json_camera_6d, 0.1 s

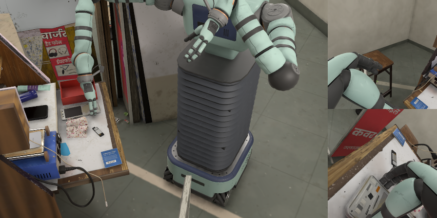R -300 -4 1535, -5 75 65, 28 64 -72, 69, tips 11 -9 104, 17 72 105, 3 73 105. L 73 -191 1138, -70 51 50, 2 -69 73, 81, tips 13 10 103, 18 -89 104, 3 -90 105. Camera 1034, -1 -74 -67
{"right": {"position": [-0.300, -0.004, 1.535], "rotation": [0.958, -0.151, 0.242, 0.281, 0.639, -0.716], "gripper": 0.069, "thumb": [0.011, -0.009, 0.104], "index": [0.017, 0.072, 0.105], "middle": [0.003, 0.073, 0.105]}, "left": {"position": [0.073, -0.191, 1.138], "rotation": [-0.709, -0.522, -0.475, 0.017, -0.686, 0.728], "gripper": 0.081, "thumb": [0.013, 0.010, 0.103], "index": [0.018, -0.089, 0.104], "middle": [0.003, -0.090, 0.105]}}

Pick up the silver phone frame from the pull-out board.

{"right": {"position": [-0.265, -0.010, 1.543], "rotation": [0.958, -0.154, 0.240, 0.282, 0.640, -0.715], "gripper": 0.054, "thumb": [0.013, 0.010, 0.107], "index": [0.018, 0.059, 0.104], "middle": [0.003, 0.065, 0.104]}, "left": {"position": [0.073, -0.191, 1.138], "rotation": [-0.709, -0.521, -0.475, 0.017, -0.686, 0.727], "gripper": 0.081, "thumb": [0.013, 0.010, 0.103], "index": [0.018, -0.089, 0.104], "middle": [0.003, -0.090, 0.105]}}
